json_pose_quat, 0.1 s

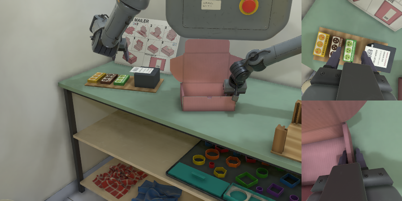R 440 -69 24, 51 10 -85, 17 -98 -1, 27. L 592 508 145, 47 -1 -88, -2 -100 0, 64. Base. Camera -965 20 686, 88 19 -44, 20 -98 -2
{"right": {"position": [0.440, -0.069, 0.024], "rotation": [0.027, -0.959, -0.083, -0.269], "gripper": 0.027}, "left": {"position": [0.592, 0.508, 0.145], "rotation": [0.003, 0.971, -0.011, 0.241], "gripper": 0.064}, "base": [0.000, 0.000, 0.000]}

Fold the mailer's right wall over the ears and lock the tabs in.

{"right": {"position": [0.439, -0.070, 0.034], "rotation": [0.023, -0.955, -0.084, -0.284], "gripper": 0.034}, "left": {"position": [0.591, 0.509, 0.146]}}
